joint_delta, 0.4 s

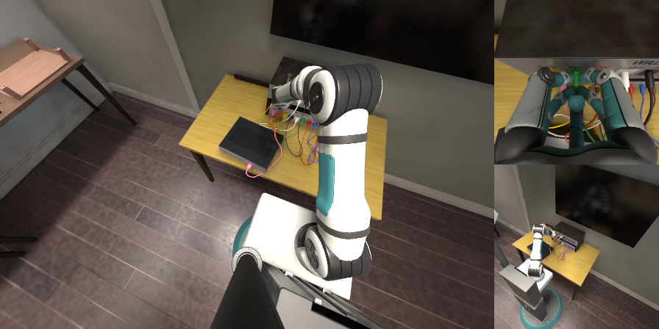R joints -30 44 94 92 -20 74, 737 288 957, 71 0 -70, -57 -59 -58, 19, tips 0 -22 147, 21 -7 147, 4 8 143, 12 -17 93, -10 -1 143. Torso joints 714. Base. Camera -4 211 1637, 39 16 -91, 37 -93 0

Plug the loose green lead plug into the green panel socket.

R508512468543503447499t500500500i500500500m491486489r500500501l515504490 B500500500
